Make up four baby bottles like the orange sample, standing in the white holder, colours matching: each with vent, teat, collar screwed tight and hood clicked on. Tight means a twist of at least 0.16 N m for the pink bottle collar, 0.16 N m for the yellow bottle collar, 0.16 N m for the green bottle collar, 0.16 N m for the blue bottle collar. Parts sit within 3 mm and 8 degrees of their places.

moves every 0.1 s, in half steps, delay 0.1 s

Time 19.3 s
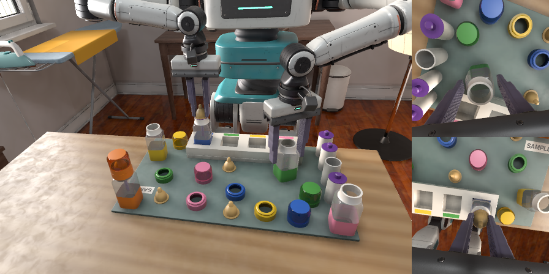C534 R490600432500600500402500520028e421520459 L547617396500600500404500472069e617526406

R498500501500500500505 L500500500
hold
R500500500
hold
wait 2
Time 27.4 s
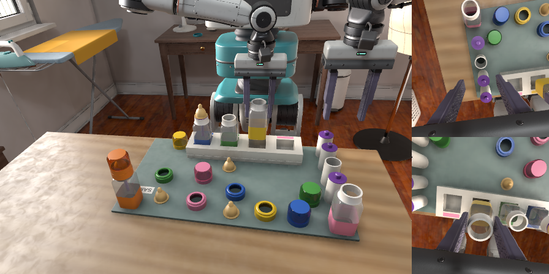C534 R532601424499600500402499520051e460515433 L577585392500600500402500520065e646517421

R500510500
hold
hold
R498492501502500499500
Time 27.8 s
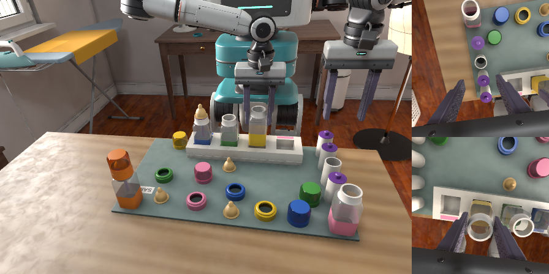C534 R532605424500600500402500520051e460517433 L577585392500600500402500520065e646517421

R498488499504500499500
R499490498
hold
hold
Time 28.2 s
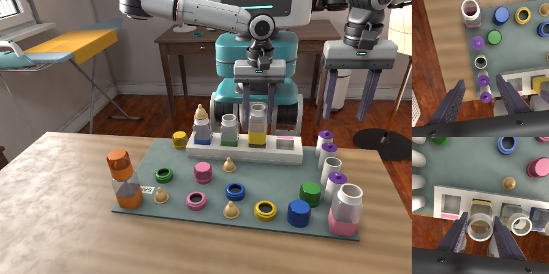C534 R532603424500600502402500520051e459517433 L577585392500600500402500520065e646517421

hold
R500516500
R500534500
R500544500e507518496
R500544500e507516496
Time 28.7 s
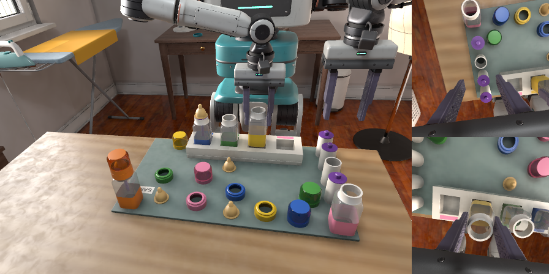C534 R532606424500600502402500520051e460519433 L577585392500600500402500520065e646517421

R500526500 L500500500
R500508500
hold
hold
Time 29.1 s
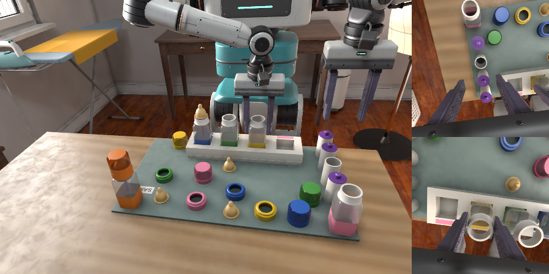C534 R532612424500600501402500520051e461521432 L577585392500600500402500520065e646517421

R500502500500500500514
hold
hold
hold
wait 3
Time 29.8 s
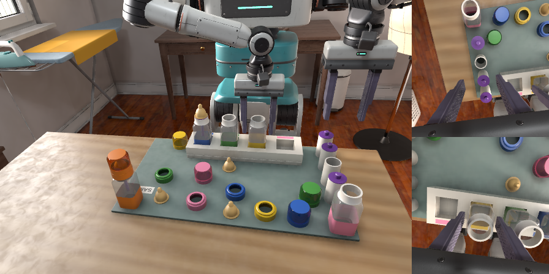C534 R532613424500600501402500520065e461521432 L577585392500600500402500520065e646517421

hold
L500512506
L501534516
R500486500 L504560528500500500468
R500462500 L505582538
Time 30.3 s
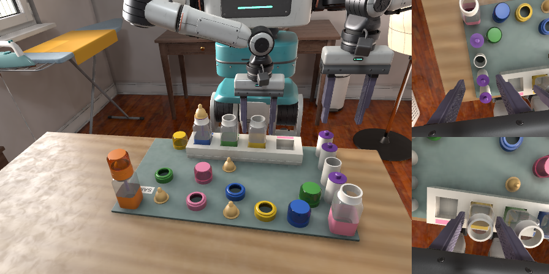C534 R532612424500600502402500520065e461521432 L577590394500600500402500520065e646518421

R496436493 L503582541500500500465e512526505
R492418479 L502566535e502518501
R481434455 L500542523
R469476428 L501518510
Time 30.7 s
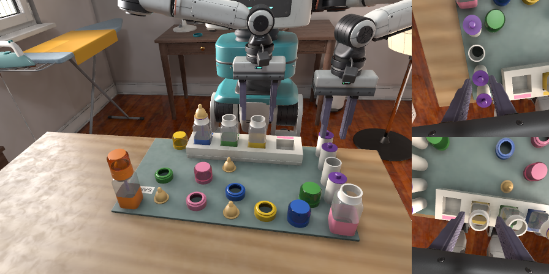C534 R530598420501600501402500520065e458515434 L577606402500600500402500520030e648524422

R462514411500500500495
R460536410
R462544409498500501489e508528491
R462546409
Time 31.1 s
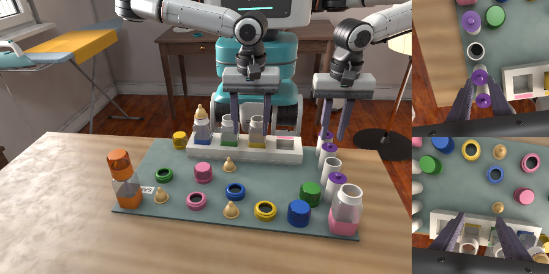C534 R522601402501600502402500520061e456518434 L577607403500600500402500520030e648525422

R462546409498500501494
R462546409
R462546409496500501500
R463546409
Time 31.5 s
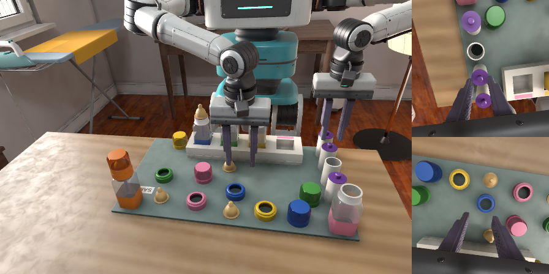C534 R514611382500600502402500520048e460526432 L577607403500600500402500520030e648524422

R467540420
R476530436
R484520459
R495510481
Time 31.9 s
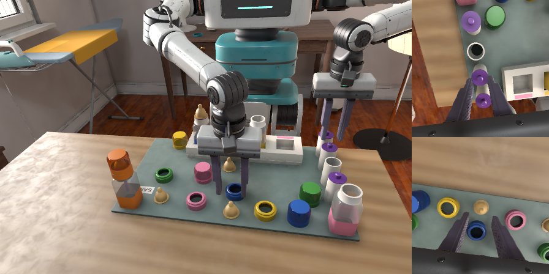C534 R507619367500600502402500520048e470535430 L577607403500600500402500520030e648524422

hold
hold
hold
R500522500 L502512499
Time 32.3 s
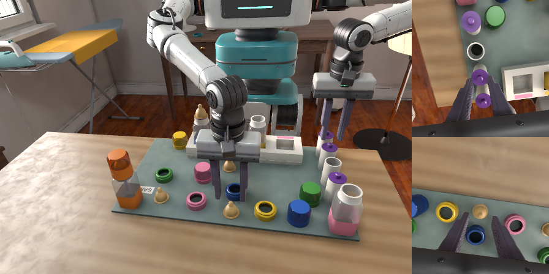C534 R507619365500600501402500520048e472536430 L577607403500600500402500520030e648524422

R500546500 L502524499
R502558499 L502530499
R501554498498500501476 L500528500500500500470
R500536500 L500518500
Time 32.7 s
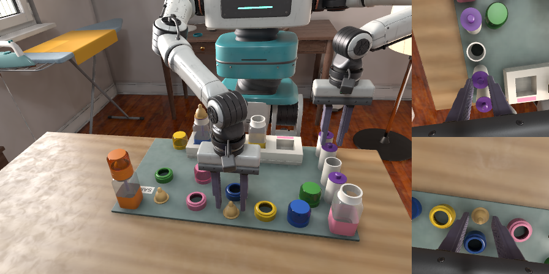C534 R507629365500600501402500520048e475541430 L578612403500600500402500520030e648526422

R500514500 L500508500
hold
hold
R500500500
